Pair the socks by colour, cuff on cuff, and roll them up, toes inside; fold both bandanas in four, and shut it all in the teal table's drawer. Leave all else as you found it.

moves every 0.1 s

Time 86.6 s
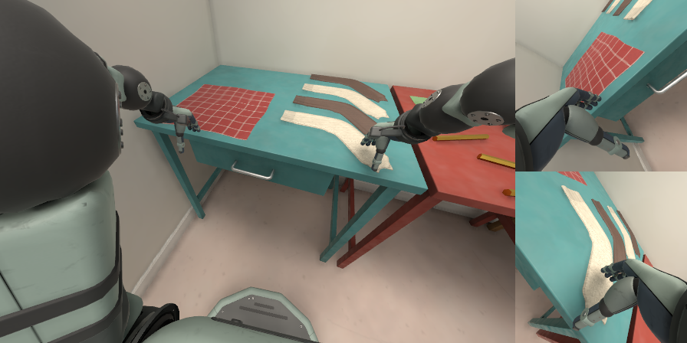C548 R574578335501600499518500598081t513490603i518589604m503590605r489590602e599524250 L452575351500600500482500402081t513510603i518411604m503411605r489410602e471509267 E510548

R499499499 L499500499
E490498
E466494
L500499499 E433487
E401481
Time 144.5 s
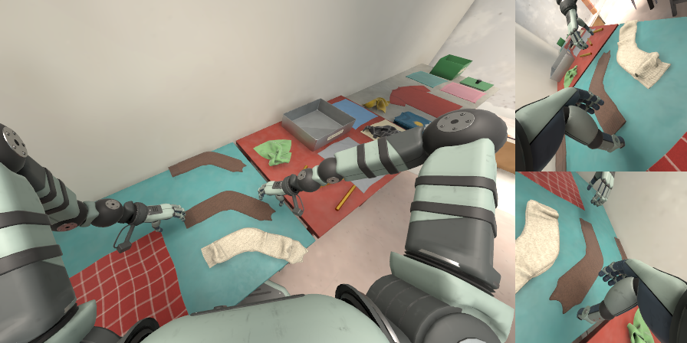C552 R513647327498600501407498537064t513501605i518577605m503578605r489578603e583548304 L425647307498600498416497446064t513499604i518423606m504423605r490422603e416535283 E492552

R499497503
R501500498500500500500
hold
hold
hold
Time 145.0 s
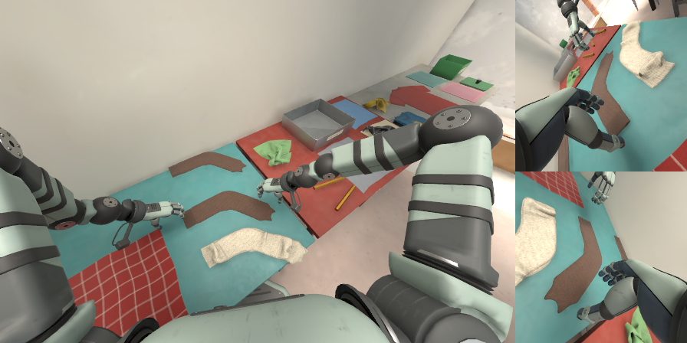C552 R512647330500600500407500538064t513501605i518577605m503578605r489578603e582547305 L424646309500600500416500446064t513499604i518423606m504423605r490422603e415535283 E492552

hold
R501499499 B504502503
R501499499 B514506511
L499500500 B526510519
B534513524
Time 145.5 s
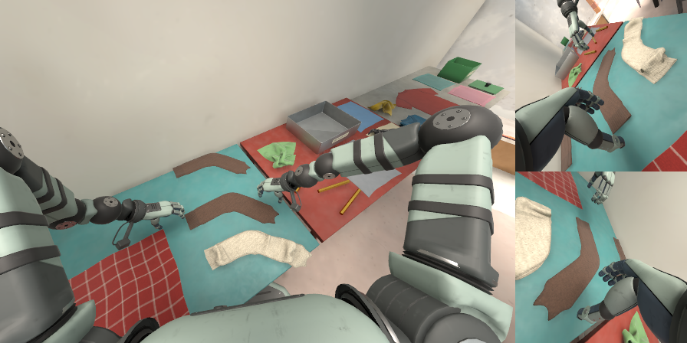C552 R512646331500600501407499538064t513501605i518577605m503578605r489578603e580548307 L423645310499600500416499445064t513499604i518423606m504423605r490422603e413536285 E492552

B533513524
B526510519
B514506510
hold
hold
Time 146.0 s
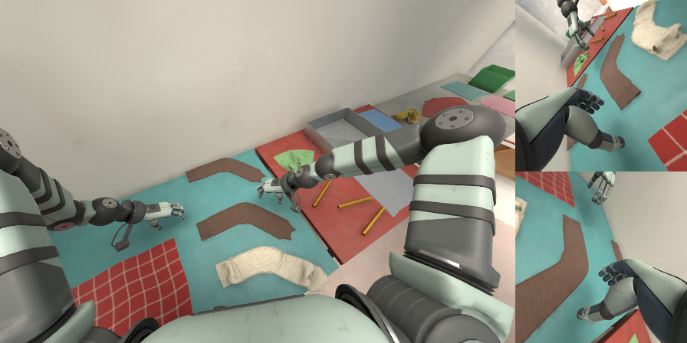C553 R513647328501600500407501537064t513501605i518577605m503578605r489578603e584547301 L425646307500600499416500446064t513499604i518423606m504423605r490422603e417535280 E492552

hold
hold
hold
hold
hold
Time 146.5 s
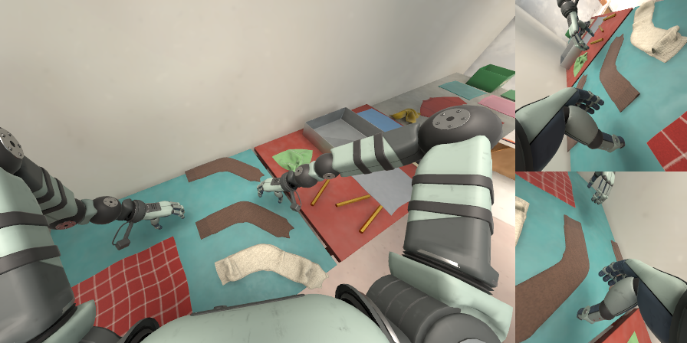C552 R512647330500600500407500538064t513501605i518577605m503578605r489578603e582547304 L424646309500600499416499446064t513499604i518423606m504423605r490422603e415535282 E492552

hold
hold
R498501506500507500500i500497500m500499500 L500501508500494500500t500499500i500499500m500501500
R495503515500514500500t500504500i500494500m500496500r500497500 L500504518500487500500t500495500i500502500m500504500r500503500
R494504518500517500500t500508500i500493500m500492500r500493500 L500505522500485500500t500492500i500506500m500508500r500507500
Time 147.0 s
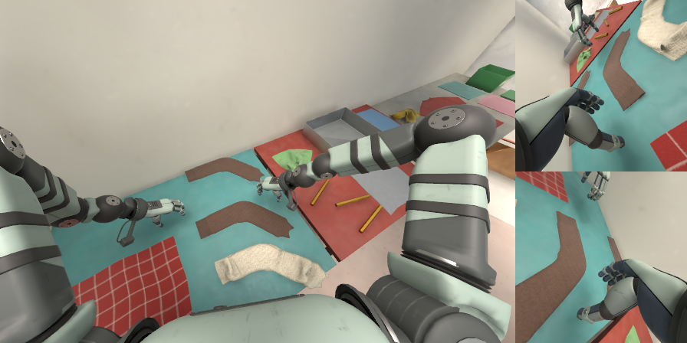C552 R511647333500600500412500547062t513501605i518575605m503577605r489578603e580548306 L424647313500600500422500438062t513498604i518423606m504424605r490422602e415536284 E492552

R495504517500517500500t500511500i500494500m500490500r500490500 L500504521500485500500t500489500i500510500m500510500r500510500
R495503515500517501500t499505500i500494500m500495500r500491500 L500503520501485500500t500488500i500510500m500511500r500511500
R495503515500517501500t499504500i500495500m500495500r500496500 L500503519501485501500t500496500i500510500m500505500r500510500
R495503515500517500500t499500500i500499500m500499500r500497500 L500504520500486501500t500497500i500504500m500505500r500505500
R495503516500517500500t501511499i500495500m500497500 L500504520500486500500t500497500i500504500m500503500r500503500
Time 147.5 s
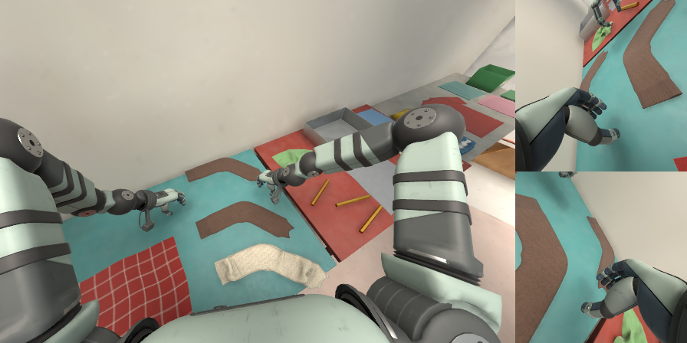C552 R509649341500600500429500570045t512510605i518567605m503568605r489568603e572549309 L424649324500600500440500420039t513486604i518435606m504435605r490436603e418538286 E492552

R495503516501516500500t500501500i500499500m500499500 L500504520500485500500
R495503516501516500500t500502500 L500503520501485500500i500505499m500501500
R496504516500517500500 L501503520501485501500t501489498i500508498m500504499
R495503515500517500500 L500504520500485501500t500499500i500501500m500501500
R495503515500517500500 L500504520500486500500i500498500
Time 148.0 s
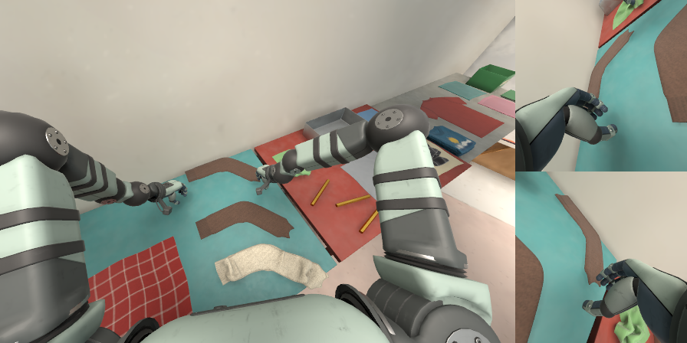C552 R506652352500600500457500590040t512513605i518566605m503566605r489566603e562552312 L424652337500600499468499405025t513478604i518443605m504440605r490437603e423540289 E492552

R495503516500517500500 L500503520501486500500i500496501
R495504516500517500500 L500503520501485501500m500499500
R495504515500516500500e481513504 L500504520500485501500
R496503515500516500500 L500504520500485500500
R496503515500517500500 L501503520501486500500
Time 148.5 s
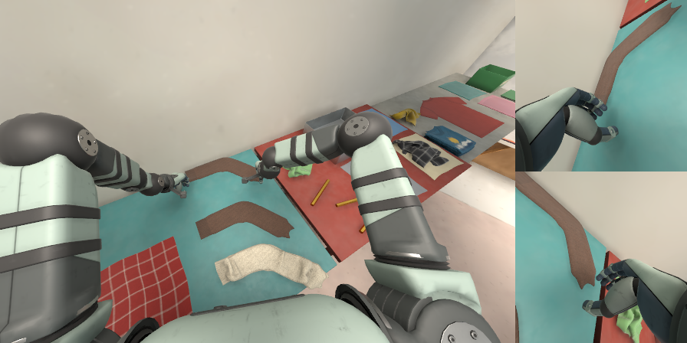C552 R503654361500600500488500599040t512513605i518566605m503566605r489566603e551557314 L424654348500600500496500400031t513482604i518439606m504439605r490437603e429543293 E492552

R495503515500517500500 L500503520501486501500
R495504516500517500500 L500503521500485501500
R496503516500516500500 L501504520500485500500
R496503515500516500500 L501503520501485500500
R496504515500517500500 L500503520500486501500
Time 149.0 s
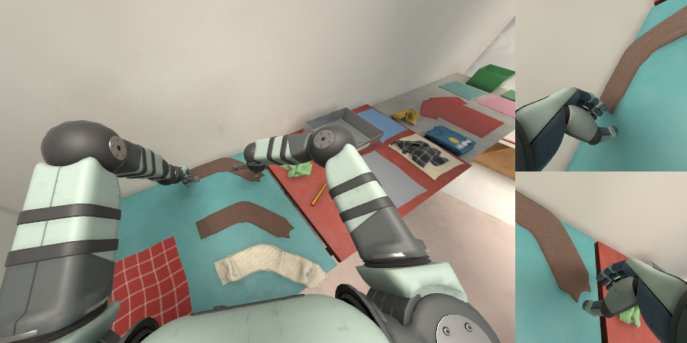C552 R500656370500600500520500598040t512513605i518566605m503566605r489566603e537565314 L424656360500600500524500403031t513482604i518439606m504439605r490437603e435549296 E492552

R495504515500517500500 L500503521500486501500
R495503515501516500500 L501504521501486500500
R497504514501515500500 L500504519501487500500
R499507508500510500500 L499507514500491501500
R500511501 L498511508500497501500
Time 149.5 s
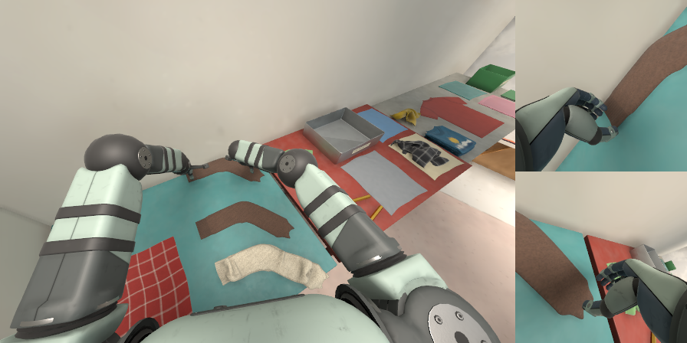C552 R498660378500600500546500589040t512513605i518566605m503566605r489566603e522578310 L424659371500600500546500411031t513482604i518439606m504439605r490437603e440558300 E492552

R502513499 L497512506
R502514498 L497512506
R501514499 L497512506
R501513498 L497511506
R501507498 L498507503
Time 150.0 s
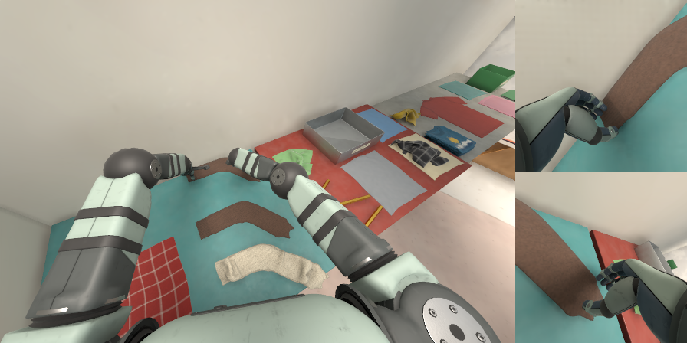C552 R498668378500600500546500589040t512513605i518566605m503566605r489566603e519586307 L422666375500600500547500412031t513482604i518439606m504439605r490437603e439568301 E492552

hold
hold
hold
hold
R503499498
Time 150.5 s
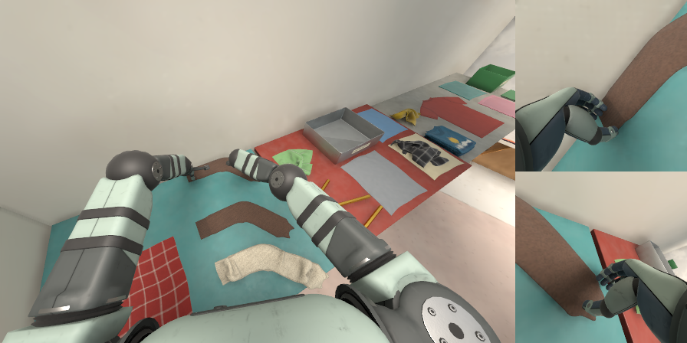C552 R498668379500600500546500589040t512513605i518566605m503566605r489566603e518587307 L422667375500600500547500412031t513482604i518439606m504439605r490437603e439569301 E492552

R504498497 L502498499
hold
hold
hold
hold
R501500497 L500499500
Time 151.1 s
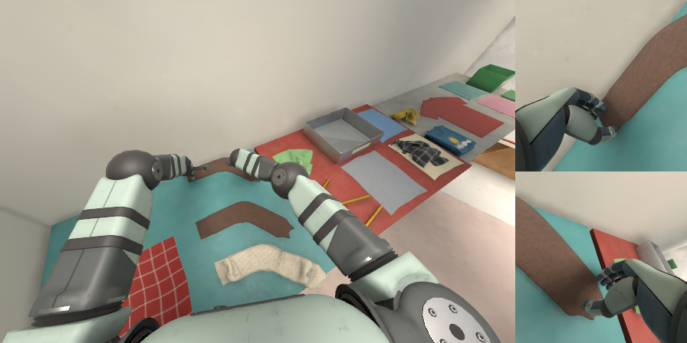C552 R498668378500600500546500589040t512513605i518566605m503566605r489566603e520585308 L422667375500600500547500412031t513482604i518439606m504439605r490437603e439569301 E492552

R501501497 L499501501
R501502498 L498502501
R501502498 L497502501
R501502498 L497502502
R502502498 L497502502
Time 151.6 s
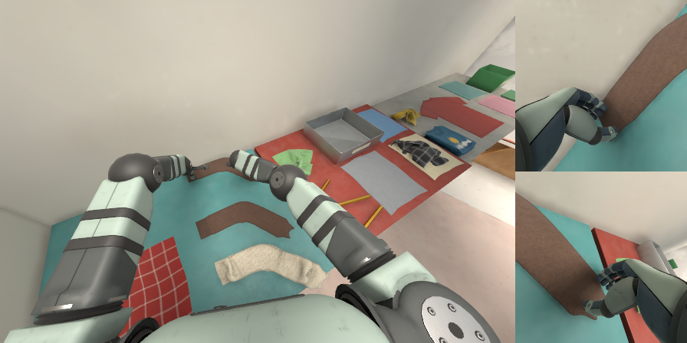C552 R498670378500600500546500589040t512513605i518566605m503566605r489566603e519587307 L420668377500600500547500412031t513482604i518439606m504439605r490437603e439572301 E492552

R502502498 L497502502
R501502497501500501500 L498502502
R501502497 L498501501
hold
L500499499
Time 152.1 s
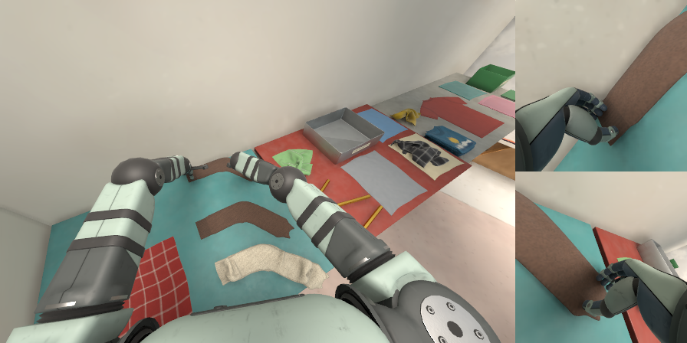C552 R498671378500600501546500589040t512513605i518566605m503566605r489566603e519588307 L419670378500600500547500411031t513482604i518439606m504439605r490437603e438574301 E492552

hold
hold
L501499499
R502500498 L501500499
R502501498 L501502498
R501502497 L501502498
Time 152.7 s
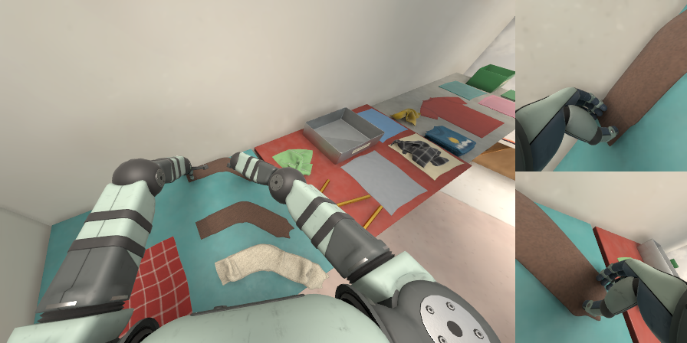C552 R498672378500600500546500589040t512513605i518566605m503566605r489566603e518589306 L419670378500600500547500412031t513482604i518439606m504439605r490437603e438575301 E492552

R501501497 L501501499
R502501498 L501501499
R502501498 L501502498
R502501497 L501502498
R502502497 L501502499500500499500
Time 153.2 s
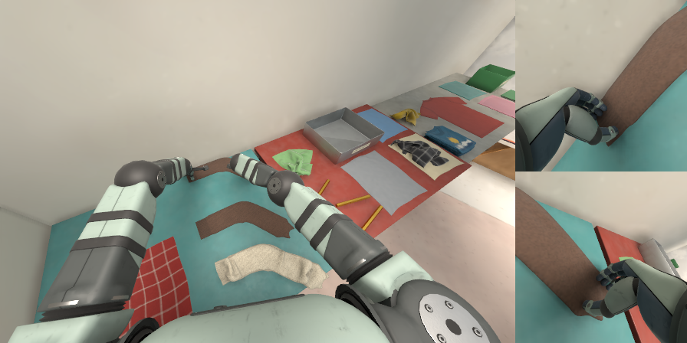C552 R498673379500600501546500589040t512513604i518566605m503566605r489566603e518591306 L419672378500600500547500412031t513482604i518439605m504439605r490437603e438577301 E492552

Rm500499500
L501502498
Rt500499500i500500501
Lt500501500
hold
Rm500500501 Li501499500
Rt500502500i500497500m500498501r500497500 Lt500497500i500503500m500502500r500504500
Rt500505500i500494500m500495500r500494500 L502502497t500495500i500505500m500504500r500506500
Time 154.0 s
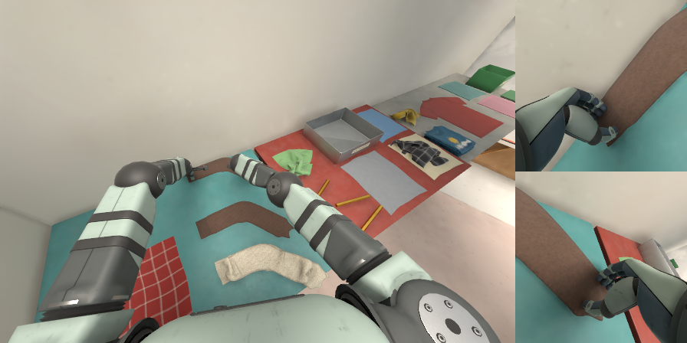C552 R498673379500600501546499589040t512513604i518565606m503565605r489566603e517592306 L419672379500600501547500412031t513483604i518439605m504439605r490438603e438577302 E492552

Rm500495500 L502502495
Rt500505500i500494500m500495500r500494499 L502503494t500496500i500505500m500504500r500506500
Rt500504500i500493500m500495500r500494499 L502503494t500496500i500505500m500504500r500506500
Rt500504500i500493500m500495500r500494500 L503502494t500496500i500505500m500504500r500506500
Rt500504500i500493500m500495500r500495500 L503503494i500506500m500504500r500506499
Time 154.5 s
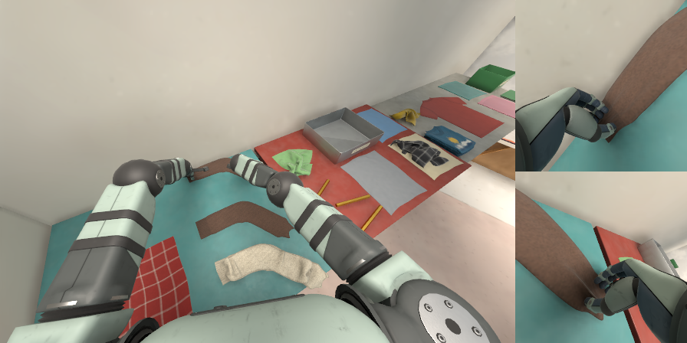C552 R498673379500600501546499589026t512519605i518557606m503558605r489556602e517592306 L419672377500600501547501412018t513476604i517445606m504445605r490447603e438576302 E492552

Rt500505500i500493499m500495500r500495500 L502503495t500496500i500506500m500504500r500506499
Rt500505500i500492499m500495500r500495500 L503503495t500496500i500506500m500504500r500506500
Rt500505500i500493500m500495500r500495500 L503503494t500496500i500506499m500504500
Rt500505500i500495500m500495500r500495500 L503503494t500496500i500507499m500504500r500505500
Rt500506500i500494500m500495500r500495500 Lt500496500i500506499m500504500r500506500
